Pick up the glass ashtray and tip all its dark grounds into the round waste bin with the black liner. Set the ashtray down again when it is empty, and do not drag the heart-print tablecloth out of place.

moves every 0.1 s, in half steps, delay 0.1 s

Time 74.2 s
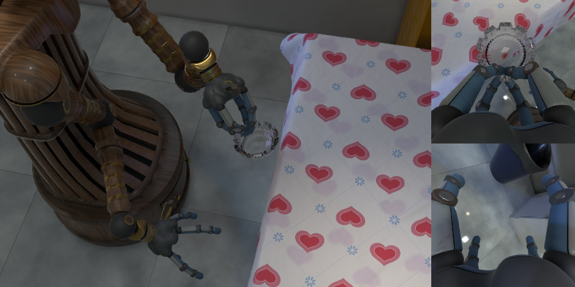C560 R446971426573568502512490401195t500390679i609500679m500609679r391500679e367919525 L493866474547570446475452416011t500513675i510504677m498482677r481497677e445910555

L504488499498500502500e541478526
L504490501498498502500e537478524
L516488502499496504500e543470521
L547480495505494507500e572442519
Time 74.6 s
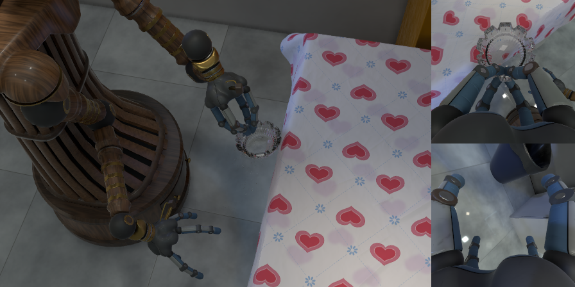C560 R446971426573568502512490401195t500390679i609500679m500609679r391500679e367919525 L494865473546571447477451416011t500513675i510504677m498482677r481497677e455905561

L577472487508490511500e591414514
L595472484510488514500e579412500
L606480482510488514500e559422487
L612486478508490511500e543432480
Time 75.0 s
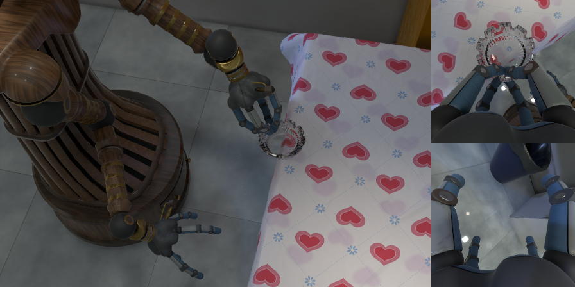C560 R446971426573568502512490401195t500390679i609500679m500609679r391500679e367919525 L512861471543580457489457410011t500513675i510504677m498482677r481497677e471889563

L612488478507492507500e537436481
L606494482506496503500e530446486
L598502482500498500500e522460491
L581516486e510480500
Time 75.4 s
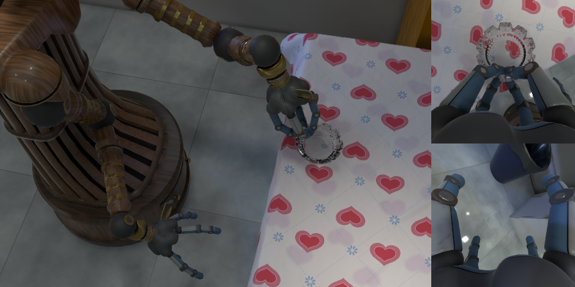C560 R446971426573568502512490401195t500390679i609500679m500609679r391500679e367919525 L536860466539585465496463407011t500513675i510504677m498482677r481497677e480875559

L560530491
L535538495
L514540498
L502530500498500498500
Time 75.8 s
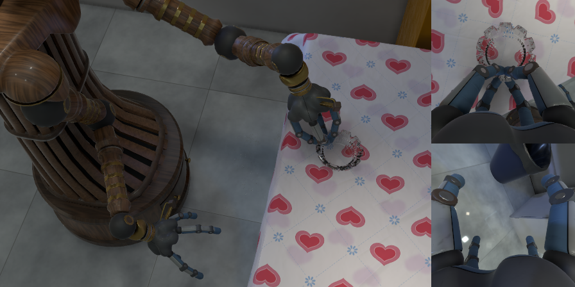C560 R446971426573568502512490401195t500390679i609500679m500609679r391500679e367919525 L548867465539585464497463407011t500513675i510503677m498482677r481497677e481873560

L498516502
L496506501
hold
L498498500
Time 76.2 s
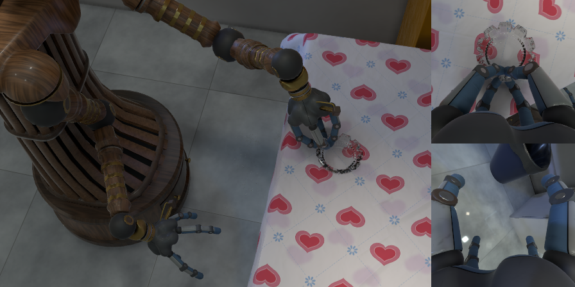C560 R446971426573568502512490401195t500390679i609500679m500609679r391500679e367919525 L548872464539585464497462407011t500513675i510504677m498482677r481497677e480876560

hold
L498498500500500500500t500477483i464483471m512532477r529517480
L498500502t500489493i482492488m504514492r514507492
Lt500501500i501500500m501500500r500500501
Lt500501500m501499500r499500500
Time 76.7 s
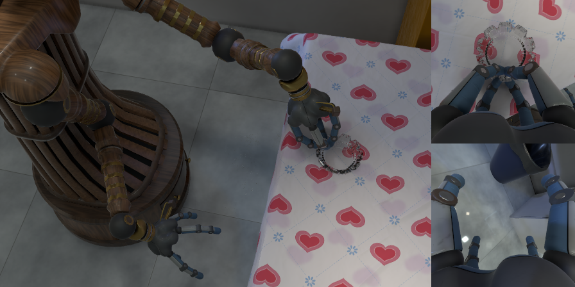C560 R446971426573568502512490401195t500390679i609500679m500609679r391500679e367919525 L548872464540585464497462407012t500514675i509504677m497482677r481497677e479877560

L500496500t500501500i502500500m501499500r498501500
L500496500t500501499i501499499m501498499r498502499
Lt500503499i503499499m501497499r496502499
L498496502t500512501i515498500m503489500r489504500
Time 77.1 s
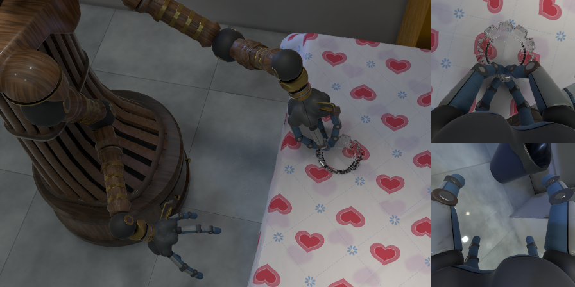C560 R446971426573568502512490401195t500390679i609500679m500609679r391500679e367919525 L548872464539585464497462407017t500516675i513504678m497479677r478495678e479876560

Lt500514503i521497501m503485501r485505501
Lm502489502r490503502
Lt500506502i509498501m501496501r498501501
Lm500501501
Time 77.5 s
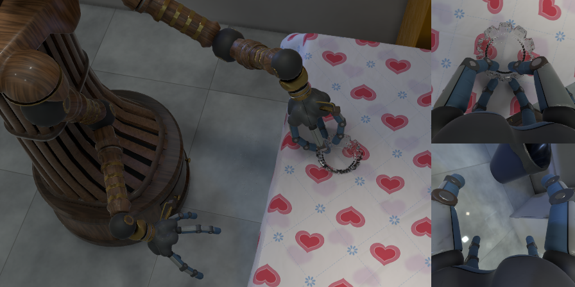C560 R446971426573568502512490401195t500390679i609500679m500609679r391500679e367919525 L548872464539585464497462407044t500530677i530501678m500467678r465500678e479876560

L495494503t500506501i505499501m500497501r498500500
L489476508t500511501i510500501m500491501r491500501
L481456517t500515500i515500500m500485500r485500500
L474438524t500517500i517500500m500483500r482500500e518474505
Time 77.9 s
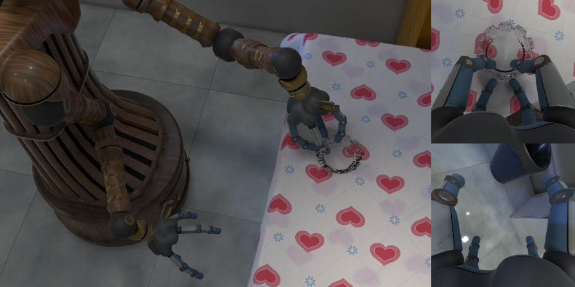C560 R446971426573568502512490401195t500390679i609500679m500609679r391500679e367919525 L547870465539585464497462408054t500537679i537500679m500463679r463500679e480876560

L472424528t500517500i519500500m500482500r482500500
L469414530t500518500i519500500m500481500r481500500
L467412529t500518500i519500500m500481500r482500500
L470418528t500517500i518500500m500481500r481500500e529446508
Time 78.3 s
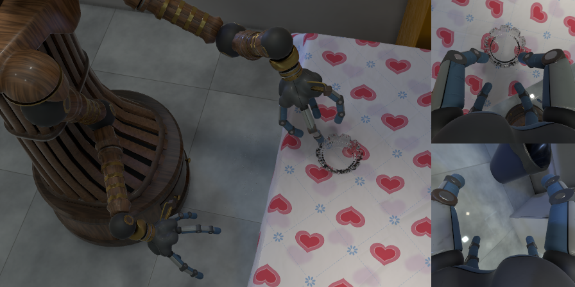C560 R446971426573568502512490401195t500390679i609500679m500609679r391500679e367919525 L541855471540584464496462408097t500559679i558500679m500442679r442500679e483870561

L472428524t500517500i518500500m500482500r481500500e539434534
L478442523t500517500i518500500m500482500r481500500e536436540
L483458518t500518500i519500500m500482500r482500500e526450532
L493478509t500519500i519500500m500482500r482500500e514472516
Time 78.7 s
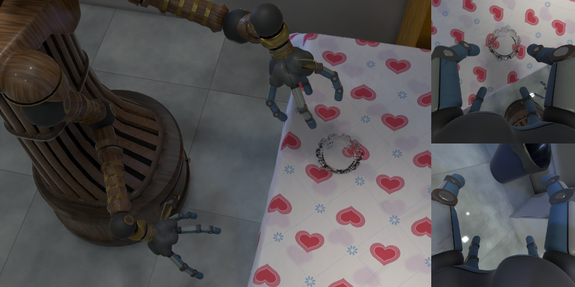C560 R446971426573568502512490401195t500390679i609500679m500609679r391500679e367919525 L535839476540584464497462407142t500581679i580500679m500419679r419500679e490858566

L498492502t500517499i518500499m500482499r482500499
Lt500514500i517500499m500482499r483500499
hold
Lt500506500
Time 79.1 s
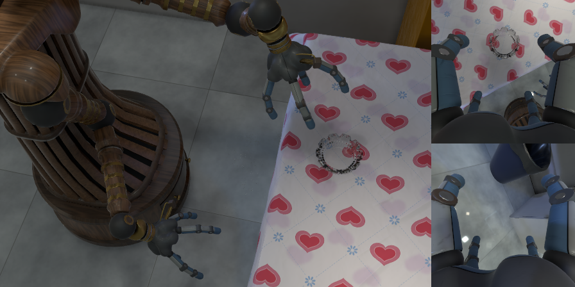C560 R446971426573568502512490401195t500390679i609500679m500609679r391500679e367919525 L535836477539585464497462407188t500604679i604500679m500396679r396500679e491855568

hold
hold
hold
L498498502
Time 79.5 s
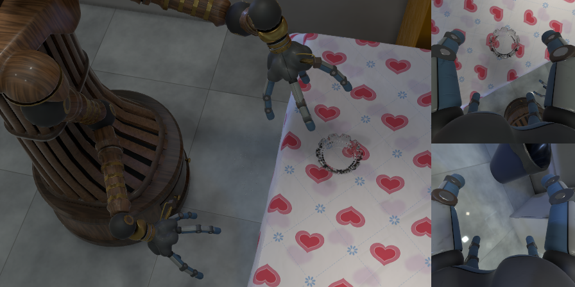C560 R446971426573568502512490401195t500390679i609500679m500609679r391500679e367919525 L535836477539585464497462407195t500610679i610500679m500390679r390500678e491855568

hold
hold
hold
hold
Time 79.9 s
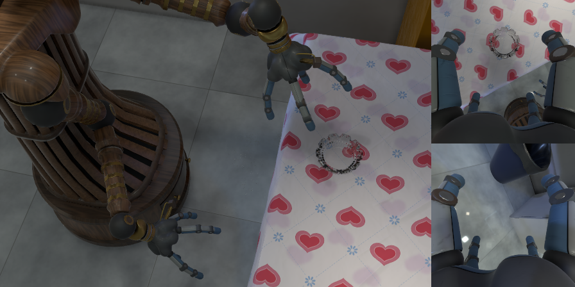C560 R446971426573568502512490401195t500390679i609500679m500609679r391500679e367919525 L535836477539585464497462407195t500610679i610500679m500390679r390500678e491855568

hold
hold
hold
hold
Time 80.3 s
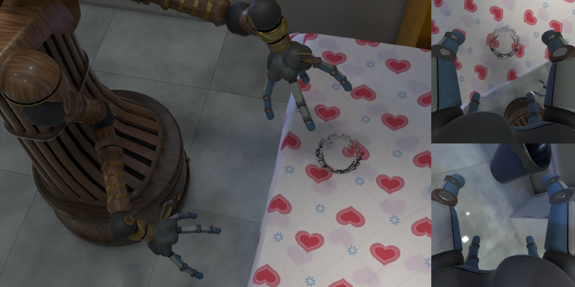C560 R446971426573568502512490401195t500390679i609500679m500609679r391500679e367919525 L535836477539585464497462407195t500610679i610500679m500390679r390500678e491855568

done
